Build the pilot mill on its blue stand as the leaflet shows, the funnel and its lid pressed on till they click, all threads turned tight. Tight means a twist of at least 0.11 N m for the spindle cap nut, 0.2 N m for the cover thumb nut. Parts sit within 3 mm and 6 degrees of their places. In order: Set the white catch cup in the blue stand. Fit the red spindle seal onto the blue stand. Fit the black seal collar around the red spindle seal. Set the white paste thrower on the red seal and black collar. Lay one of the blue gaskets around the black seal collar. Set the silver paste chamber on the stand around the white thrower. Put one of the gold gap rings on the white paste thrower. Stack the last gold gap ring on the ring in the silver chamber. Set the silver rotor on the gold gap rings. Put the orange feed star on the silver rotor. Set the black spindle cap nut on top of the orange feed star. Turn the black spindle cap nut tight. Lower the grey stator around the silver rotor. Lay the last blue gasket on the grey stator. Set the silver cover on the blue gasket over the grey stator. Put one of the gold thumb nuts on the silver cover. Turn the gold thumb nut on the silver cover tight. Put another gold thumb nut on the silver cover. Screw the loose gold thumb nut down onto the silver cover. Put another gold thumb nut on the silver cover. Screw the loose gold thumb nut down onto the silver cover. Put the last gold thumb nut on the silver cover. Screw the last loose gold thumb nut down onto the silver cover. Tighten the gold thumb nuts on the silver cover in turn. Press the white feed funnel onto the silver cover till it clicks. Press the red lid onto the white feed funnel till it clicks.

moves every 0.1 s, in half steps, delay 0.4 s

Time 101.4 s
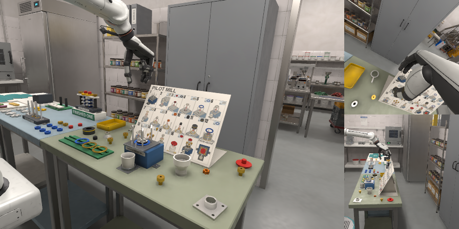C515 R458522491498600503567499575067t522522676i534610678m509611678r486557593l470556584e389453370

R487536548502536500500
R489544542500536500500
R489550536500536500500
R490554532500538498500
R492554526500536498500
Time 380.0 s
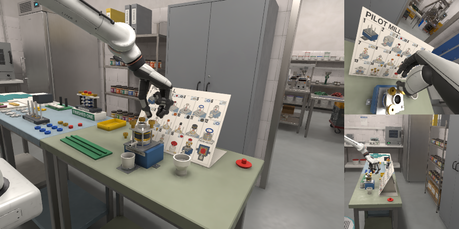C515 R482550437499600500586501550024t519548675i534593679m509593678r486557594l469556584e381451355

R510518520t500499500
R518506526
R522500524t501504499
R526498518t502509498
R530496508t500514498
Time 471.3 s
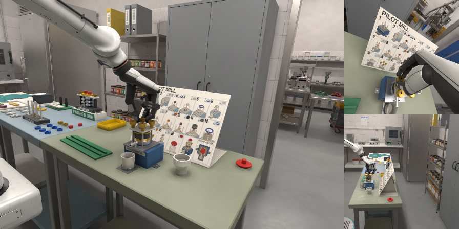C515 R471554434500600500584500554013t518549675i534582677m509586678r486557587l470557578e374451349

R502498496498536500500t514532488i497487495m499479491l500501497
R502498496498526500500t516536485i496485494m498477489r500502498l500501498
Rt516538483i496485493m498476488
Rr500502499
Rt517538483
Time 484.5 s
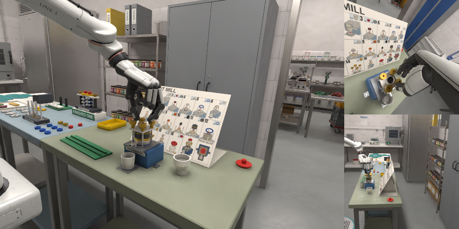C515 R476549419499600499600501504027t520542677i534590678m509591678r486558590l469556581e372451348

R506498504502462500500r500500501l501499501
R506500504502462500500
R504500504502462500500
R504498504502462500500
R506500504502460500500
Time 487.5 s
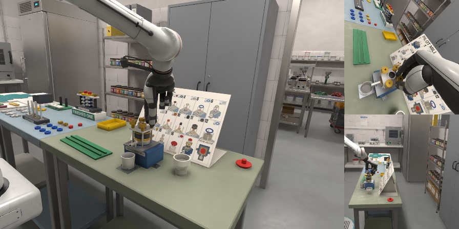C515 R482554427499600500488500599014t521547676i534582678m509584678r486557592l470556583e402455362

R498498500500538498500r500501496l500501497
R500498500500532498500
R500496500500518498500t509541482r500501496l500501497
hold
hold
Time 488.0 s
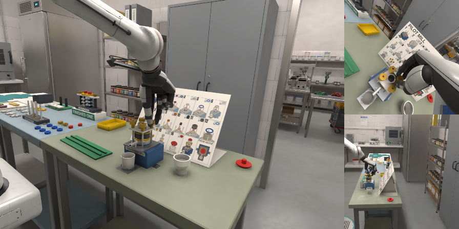C515 R482554427499600500527500596012t519549676i534582677m506583678r486557585l470557577e391452358

Rt507530489i497486495m501485493r499501499l500501499
R500498500500498500500t502509498i499496499m501495499r500500501l500500501
R500498500500496500500t500499500i500501500m500501500
R500500498500490500500t500499500i500501500
R500500498500480500500t500499499i500502499m499502499
R500500498500466500500t500499500i500502500m499502500
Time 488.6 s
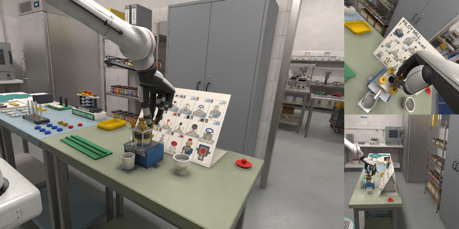C515 R481554427500600500538500593012t518549676i534582678m507583678r486559581l469559573e386452356

R500500500500448500500t500497500i500503500m500504500
R500498500500434502500t500497500i499503500m500503500
R502498498500442502500i500502500m500501500
R502500498500458502500t501500500m501500500r500499503l500499502
R498500500500472502500t502501500i500501500m502500500r500500505
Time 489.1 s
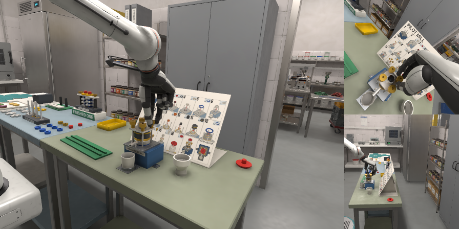C515 R482554427500600500523500597019t518545676i534585677m506586678r486558582l469559574e390452358

R498500500500482502500t503502500i500498500m503498500r499499511l501497510
Rt502504500i500496500m502496500
R498500498500498502500m501495500
Rt501498500i500496500m500495500
R498498500500502500500t501506498i499497499m500497498l501500500
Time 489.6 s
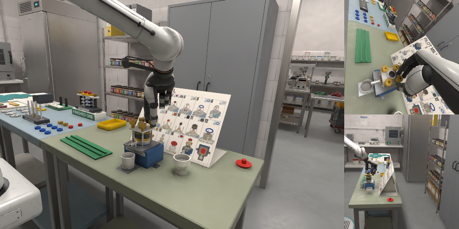C515 R482553427500600501477499597023t519543676i534588678m507589678r487558585l469558576e403455362

R498498498500506500500t503522493i498491496m499490495r500501496l501501497
R498498498500514500500t504536487i497485494m499484492r500500496l501501496
R498498498500526500500t505540484i497482493m499482491r500500496
R498498500500536500500m499481491r500500496l501501496
R498496500500540498500t506540483i496482493m498479490r500500496
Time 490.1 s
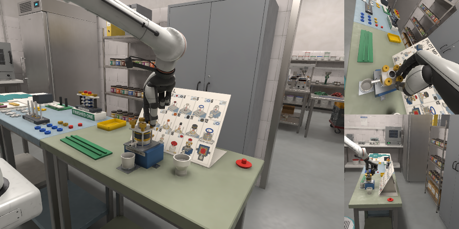C515 R482553428500600501473499596018t521545676i534584678m509584678r486557594l470555585e405456363

R498498500500542498500t508540483r500501496l500501497
R498498500500542498500r500501496l500501497
R500498500500540498500
R500498500500538498500t512540483r500501496l500501497
R500498500500534498500
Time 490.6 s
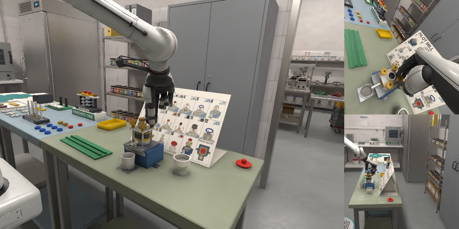C515 R482554427499600500499500600013t517548675i534581677m509585678r486557587l470557578e398454360

R500496498500520498500r500501497l500501497
hold
Rt514539483m499478489r499502498
hold
Rt511530488i498487495m500483492
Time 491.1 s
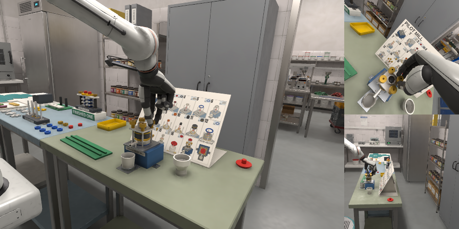C515 R481554427499600500535500594012t515549675i533581677m508585678r486559582l469559574e387452357

Rt503511498i499496499m500494498r500499500
R500498500t499499500i499500500m500501500r501499501
R500500500500496500500t499499500i499501500
R500500498500490500500t500499500i500502500m500502500
R502500498500480500500t501499500i500502500m500502500
R500500498500468500500t501498500i500502500m500503500
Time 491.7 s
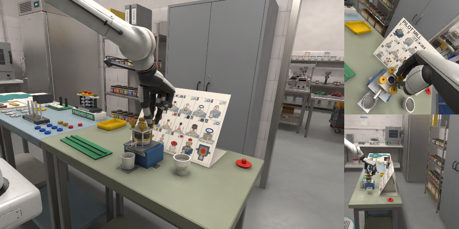C515 R481554427500600500537500593013t516549675i534581677m509585678r485560580l469559572e386452356

R500500498498448502500t500498499i499502499
R500498500498434502500t500499499m500501500
R502500500500442502500i500500499
R500500498502458502500i500499500l500500501
R498500498500472502500t501500501i500500501r500499503l500499502
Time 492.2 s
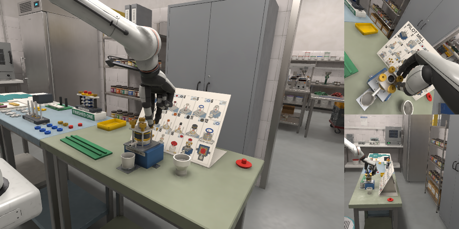C515 R482554427500600500523499597020t515545676i534585677m508588678r487559580l469559572e390452358

R498500500500482502500t506499502i500505502m501497500r499498514l501496512
R498498500500490502500t506502502m501495500
Rt504504501m501495500
Rt501505500i501502500m500495500r500500502
R498500500500502500500t500502499i501499499m500498499
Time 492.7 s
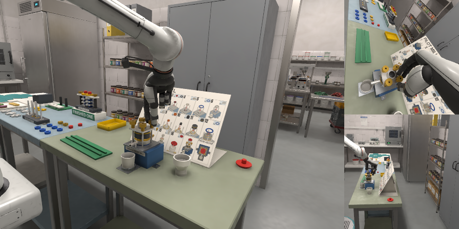C515 R482553427500600501477500597022t516544675i533586677m508589678r487559581l469559573e403455362

R498500500500506500500t502517495i499491498m499492496r500500498l501500498
R496500498500514500500t504533487i498484495m499485492r500500496l501501496
R496498498500526500500t504538485i498484495m499482491r500500496
R496498500500536500500t505540483i498485494m499480490r500500496l501501496
R496498500500540500500t507540482i497484494m498479490r500500496l501501497
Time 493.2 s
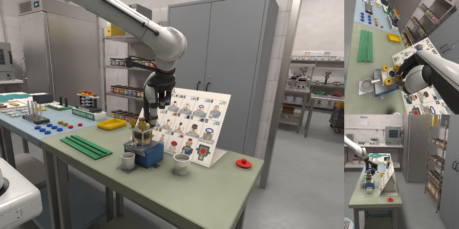C515 R482553427500600501473499596020t521546677i534589678m509585679r486557594l470555584e405456363

R496498500500542498500r500501496l501501497
R496496502500542498500r500501496l500501497
R496496502500542498500
R498496502500540498500t513539483r500501496l500501497
R498496502500536498500
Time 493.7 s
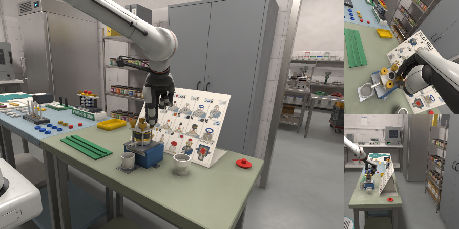C515 R482554427499600500499500600013t518549676i534583676m509584678r486557588l470557579e398454360

R498496502500522498500t515539483i496485494r500501497l500501497
Rt516539483r499501497
hold
Rt518539483i496485494r499502499
Rt514530489i497489496m501484493
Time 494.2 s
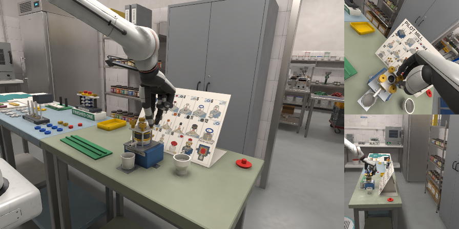C515 R482554427499600500535500594011t513551675i534582676m507583677r486558582l470558574e387452357

Rt505511498i499496499m501494498r501500500
Rt500499500i500501500m499500500r500499500
Rm499501500r500499500
R498496500t501499499i500502499m499502499
Rt501499500i500502500m500502500
Rt501499500i500503500m500503500
Ri500502500m500502500
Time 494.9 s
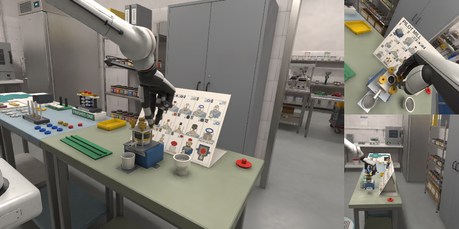C515 R482554427500600500538500593013t512549676i534583677m507584678r486559580l469559572e386452356

Ri500499500m500501500
R500498498i500497500
R500492498l499500500
R498480498
R498472498500496500500t501496500i500502500m500502500r501499502l500499502
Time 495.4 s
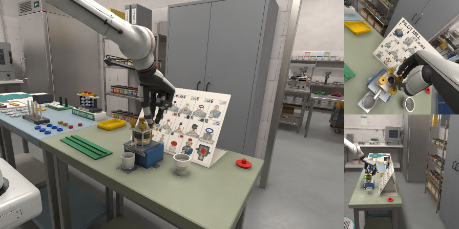C515 R482553427500600500538500592020t513546675i534587676m506588678r486559580l469559572e386452356

R494478498500486500500t505496501i500504501m501502500
R488488498500476500500t506497501i499505501m502502500r500499508l501498507
R480496496500462500500t505499501i499504501l501499504
R474498494500450502500t503500501r499499505l501498508
R472500494500444502500t502500500m501501500r499500503
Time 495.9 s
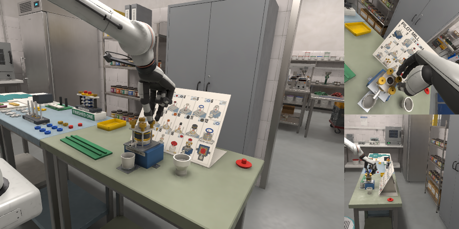C515 R481550427500600500537500593020t513545675i534585676m506588678r486559581l468559573e385451356

R472500496500442502500r500500503l501499504
R472502494500444502500r500500503l501500502
R472502494500444502500r500500503
R472500494498442504500
R472500496498444504500r500500502
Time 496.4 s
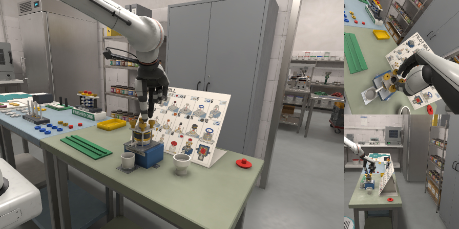C515 R476548426501600500499500600027t520542677i533590677m508591678r486557589l469555582e390452357

R476500496498450504500
R478502496498458502500
R486512498498472502500
R492522498498486502500
R496524498
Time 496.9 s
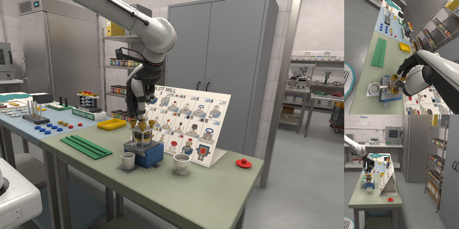C515 R468548425501600501447500585027t521542676i533590677m509591678r486557593l470555584e399454361

R498518500500500502500t501502500i500499500m500497500
R498508500t501504500i500497500m500495500
R498502498500498500500m500495500
Rt500500501i500497501m500495500
R498498500500502500500t500498500i500497500m500495500
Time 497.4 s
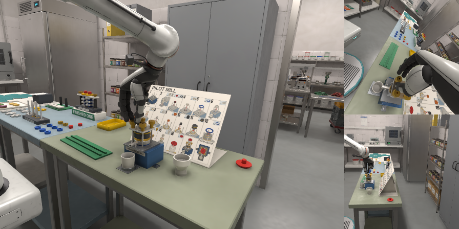C515 R465552424500600500429500571027t521542676i533590677m509591678r486557594l470555584e403456364

R500498500500508500500i500496500m500500499
R500498498500514500500i500495500m500501500
R498498496500524500500i500496500m500501500
R498498498502536500500t501508499i499497499m500496499r500500499
R498498498502542498500t502524493i498490496m499488495r500500496l500501497
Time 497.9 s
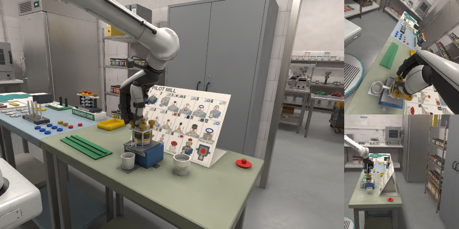C515 R465553424500600500429500571020t521544677i533586678m509585678r486557594l470555584e404456364

R500498498500542498500t504538485i497483493m499481491l501500496
R498498498500540498500t506540483i497481492m499479490r500500496l501501496
R498498500502540498500t507538484r500500496l501501496
R498498500502538498500t507530489i496486495m498482492r500500496
R498498500500534498500t509532488m498481492r500501496l500501497
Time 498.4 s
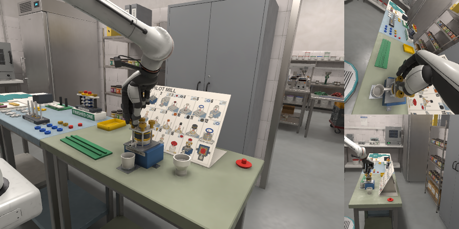C515 R465553424499600500450499587015t521546676i533582678m509584678r486557592l470556583e397454361

R500498500500520498500t511536486i496485494m498479490r500501496l500501497
Rt513540483i496483493m499476489r500501496l500501497
R502498500500502500500t514540483m499476488r500501496l500501497
Rl500501497
Rt515540483m497476488r499502498l500501498
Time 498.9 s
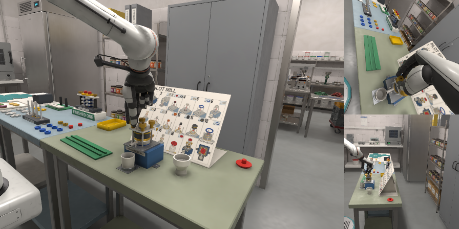C515 R465554424499600500482500598013t516548675i534580677m509585678r486557586l470557578e387452356

Rt511531488i497487494m497482491
Rt504511497i499495498m499494497r500500501l500500501
R502498500500498500500t500499500i500501500m501500500
R500498500500496500500t500499500i500502500m501501500
R500500500500492500500t500499500i499502500m501502500
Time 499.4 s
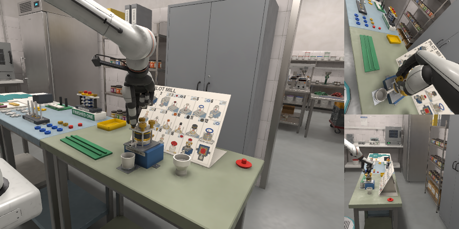C515 R465554424499600500488500599013t516548675i534580677m511585678r486558581l469559573e386451356

R500500498500480500500t500499500i499502500m501502500
R500500498500466500500t500497500i500503500m501504500
R500498500500446500500
R500498500500434500500t500499500m500501500
R502500500498442502500t503501500i500503500m499500499r500499503l500499502
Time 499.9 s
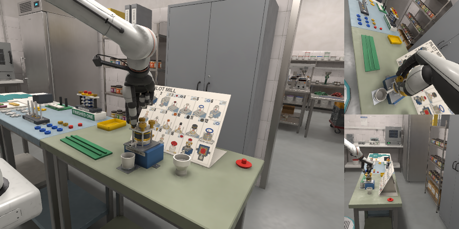C515 R465553424500600500484500599018t515545676i535582677m511587678r486559581l469559574e387452356

R500500500498458502500t504501501m498499500r500499505l501496505
R500500500500472502500t504500501r500500505
R498500498500482502500t504501501i499499501m498497500r499499509l501498509
R498500498498490502500t502505500i499497501m499494500
Rt501505500i499496501m500494500
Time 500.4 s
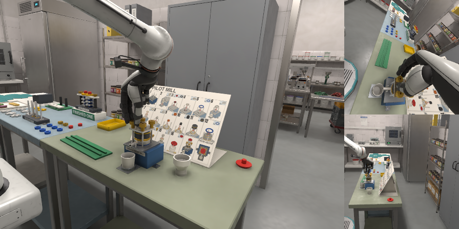C515 R465553424500600501441500581023t516543676i535586677m511590678r486558582l469559574e400454362

Rt500501500i500494500m500494500
R498498500500502500500i500494499m500499499
R500500498500506500500t501510497m499495497l501500499
R500500498500514500500t503528491i498490496m499488494r500501497l501501497
R498498498500526500500t504534487i497486494m499485493r500500496l501501496
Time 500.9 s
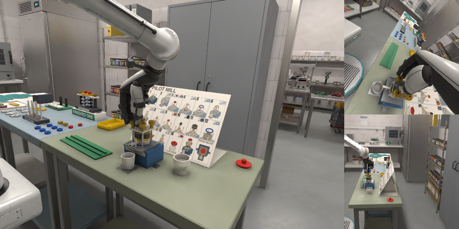C515 R465553424499600500429499570018t521545677i533585678m509586679r486557593l470555585e404456365

R498498498502536500500t504532488r500500496l501501496
R498498500502540498500t505534487i497485494m499484493r500500496l501501496
R498498500500542498500t506533488i497486495r500501496l501501497
R498498500500542498500t507531489i497487495r500501496l500501497
R498496500502542498500t509535486i496485494m500482492r500501496l500501497
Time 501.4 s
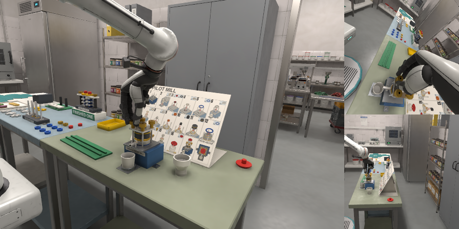C515 R465553424499600500437500578014t520547676i534582678m509584678r486557591l470556582e402455363

R498496500502538498500t512539484i496484493m500480490r500501496l500501497
R500498500500534498500t514542482i495482493m499477489r500501496l500501497
R500496500500520498500t516542482l500501497
Rm498476488r500502498
R502498500500502500500t518543481
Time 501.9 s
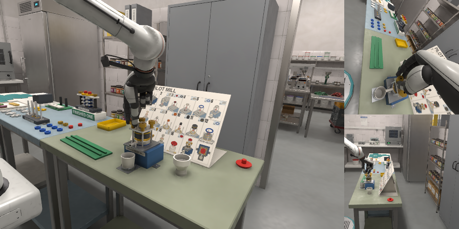C515 R465554424499600500472500596012t515549676i534580677m508584678r486558584l470558577e391452358

hold
Rt514533488i497487495m497482492r499501499
R500496500t505512497i499495498m499494498r499500500
Rt500499500i500501500m500501500r500499500
Rt500499500m501501500
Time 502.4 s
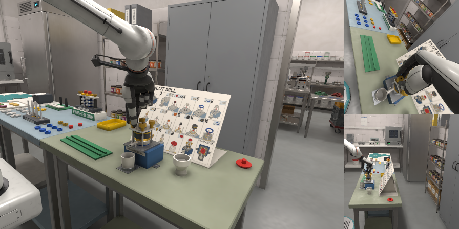C515 R465554424499600501487499599012t514549676i534580677m510585678r486560580l469559573e386452356

Rt500499500i499502500m500502500
Rt500499500i499501500m500502500
Rt502496500i500505500m500504500r500500502l500499502
Rt506497500i500506499m500502499r500499503
Rt506498500i500506499r500498508l501498507
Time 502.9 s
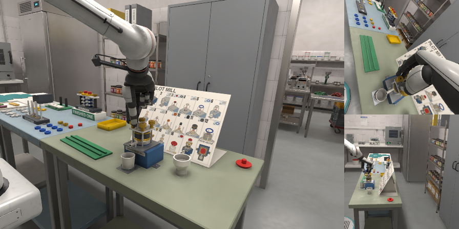C515 R465553424499600500488499599016t513546676i534582678m510587679r486560580l469559573e386451356

Rt505500500i500503500m499499499r500499506l501499505
Rt503501500i500500501r500499504
R500496498r500500503l501498504
R500492498t501499500i500501500m500502500l501498504
R500482500500502500500i500502500r500500503l501499504
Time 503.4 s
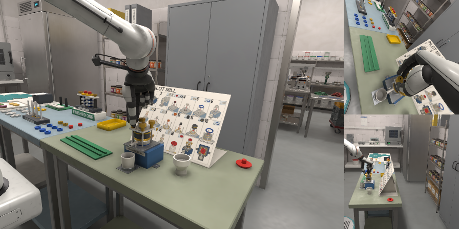C515 R465553424499600500488500599025t518543676i534589677m510590678r486558584l469557576e386451356

R500476498500508500500r500500503
R504480496500524500500r500500503l500500502
R508490492500542498500
R510498490500554498500
R512498490500558498500
